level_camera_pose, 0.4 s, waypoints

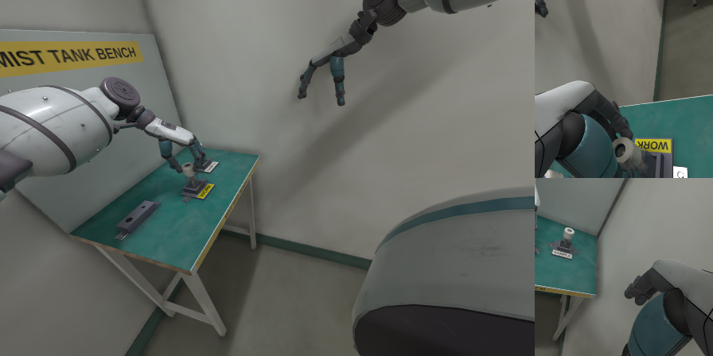R 176 147 634, 0 100 0, -75 0 66, 119, tips 21 -14 152, 30 130 154, 6 130 155. L -276 343 509, 1 100 1, -96 1 -29, 31, tips 22 -33 153, 34 -84 154, 9 -84 154. Base. Camera 1251, 0 61 79, 100 0 0
R544537408500600500425500566119t500500500i500500500m500500500 L431586377501600501404501471031t500500500i500500500m500500500 B500500500

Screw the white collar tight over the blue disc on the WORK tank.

L431586377500600501409500459034t500502500i500498500m500499500
